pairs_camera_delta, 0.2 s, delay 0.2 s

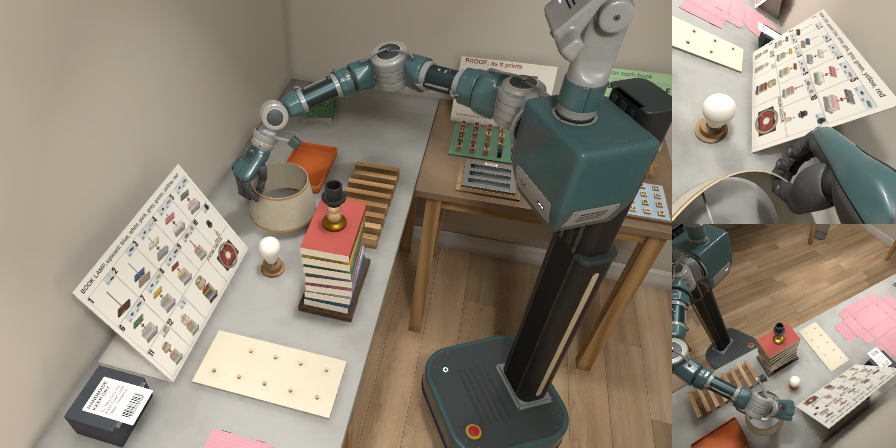R -214 -76 1418, 4 72 69, -72 50 -48, 0, tips 15 39 124, 23 51 125, 7 51 124, -10 42 57, -22 40 52. Base. Camera 1054, -1 -72 -69

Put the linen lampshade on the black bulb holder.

position x=+2 y=-52 z=-82 rotation rx=+1.1 ry=-1.8 rz=-3.4 grip=+1 thumb thumb_x=+5 thumb_y=+32 thumb_z=-17 index index_x=-3 index_y=-15 index_z=-8 middle middle_x=-2 middle_y=-14 middle_z=-8 ring ring_x=+0 ring_y=+0 ring_z=+0 little little_x=+0 little_y=+0 little_z=+0 | base forward=+0 left=+0 turn_left=+0.0
